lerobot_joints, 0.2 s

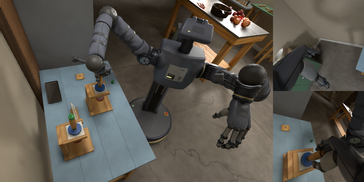R joints -9 132 2 100 -42 112 13, 323 -450 271, 0 0 -100, -100 7 0, 34, tips 15 22 124, 23 71 125, 6 71 125, -10 40 66, -22 40 59. L joints 118 19 -72 70 -103 101 -132, 595 86 450, 0 0 -100, -100 0 0, 96, tips 15 12 123, 21 -106 124, 4 -106 125, -13 -107 122, -28 -104 102. Torso joints 575. Base. Camera 904 -267 915, -65 4 -76, -16 97 19
{"right_j1.pos": -8.9, "right_j2.pos": 131.6, "right_j3.pos": 1.5, "right_j4.pos": 99.6, "right_j5.pos": -42.2, "right_j6.pos": 111.9, "right_j7.pos": 13.0, "right_grip.pos": 36, "right_thumb_x.pos": 15.1, "right_thumb_y.pos": 22.0, "right_thumb_z.pos": 124.5, "right_index_x.pos": 23.3, "right_index_y.pos": 71.3, "right_index_z.pos": 125.3, "right_middle_x.pos": 5.8, "right_middle_y.pos": 71.3, "right_middle_z.pos": 125.2, "right_ring_x.pos": -9.7, "right_ring_y.pos": 40.0, "right_ring_z.pos": 65.7, "right_little_x.pos": -21.7, "right_little_y.pos": 39.6, "right_little_z.pos": 59.3, "left_j1.pos": 118.2, "left_j2.pos": 19.1, "left_j3.pos": -72.3, "left_j4.pos": 69.8, "left_j5.pos": -103.1, "left_j6.pos": 100.8, "left_j7.pos": -131.9, "left_grip.pos": 100, "left_thumb_x.pos": 15.1, "left_thumb_y.pos": 12.0, "left_thumb_z.pos": 123.1, "left_index_x.pos": 21.1, "left_index_y.pos": -105.6, "left_index_z.pos": 124.2, "left_middle_x.pos": 3.9, "left_middle_y.pos": -106.2, "left_middle_z.pos": 125.3, "left_ring_x.pos": -12.6, "left_ring_y.pos": -106.9, "left_ring_z.pos": 121.5, "left_little_x.pos": -28.2, "left_little_y.pos": -104.4, "left_little_z.pos": 102.2, "t1.pos": 575.0, "forward.pos": 0.0, "left.pos": 0.0, "turn_left.pos": 0.0}

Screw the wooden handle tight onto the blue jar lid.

{"right_j1.pos": -6.9, "right_j2.pos": 133.5, "right_j3.pos": 3.8, "right_j4.pos": 107.9, "right_j5.pos": -54.1, "right_j6.pos": 110.4, "right_j7.pos": -8.3, "right_grip.pos": 36, "right_thumb_x.pos": 15.3, "right_thumb_y.pos": 22.1, "right_thumb_z.pos": 124.5, "right_index_x.pos": 23.3, "right_index_y.pos": 71.2, "right_index_z.pos": 125.3, "right_middle_x.pos": 5.8, "right_middle_y.pos": 71.3, "right_middle_z.pos": 125.1, "right_ring_x.pos": -9.7, "right_ring_y.pos": 39.9, "right_ring_z.pos": 65.7, "right_little_x.pos": -21.3, "right_little_y.pos": 39.5, "right_little_z.pos": 58.6, "left_j1.pos": 118.2, "left_j2.pos": 19.1, "left_j3.pos": -72.3, "left_j4.pos": 69.9, "left_j5.pos": -103.1, "left_j6.pos": 100.8, "left_j7.pos": -131.8, "left_grip.pos": 100, "left_thumb_x.pos": 15.0, "left_thumb_y.pos": 12.0, "left_thumb_z.pos": 123.1, "left_index_x.pos": 21.1, "left_index_y.pos": -105.6, "left_index_z.pos": 124.2, "left_middle_x.pos": 3.9, "left_middle_y.pos": -106.2, "left_middle_z.pos": 125.3, "left_ring_x.pos": -12.6, "left_ring_y.pos": -106.9, "left_ring_z.pos": 121.5, "left_little_x.pos": -28.2, "left_little_y.pos": -104.4, "left_little_z.pos": 102.2, "t1.pos": 575.5, "forward.pos": 0.0, "left.pos": 0.0, "turn_left.pos": 0.0}
